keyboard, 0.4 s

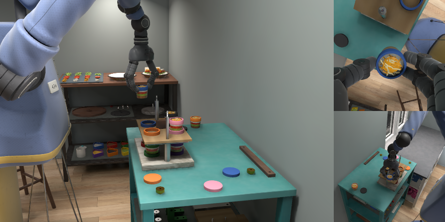R -105 293 1412, 1 100 1, -85 1 -52, 43, tips 0 -32 176, 15 34 178, -15 33 178. Base. Camera 530, 0 27 96, 100 0 0

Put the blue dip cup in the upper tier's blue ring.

> d19 r16 s81 q5 x15
